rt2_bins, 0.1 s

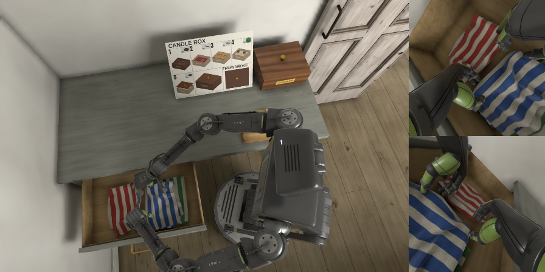R 611 101 737, 6 8 -100, 81 58 9, 32, tips 15 24 124, 24 70 125, 6 71 125, -10 40 66, -21 39 59. L 558 227 731, -43 -12 -89, -88 -16 45, 38, tips 15 -21 124, 24 -74 125, 6 -74 125, -10 -40 66, -22 -39 59. Base. Camera 241 251 2052, 11 -35 -93, -97 -25 -2

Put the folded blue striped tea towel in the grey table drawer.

0 128 128 134 128 128 128 157 128 127 128 128 129 128 128 129 128 128 128 128 128 128 128 129 129 134 128 128 128 134 128 128 128 128 128 128 128 128 128 128 128 128 128 128 128 128 128 128
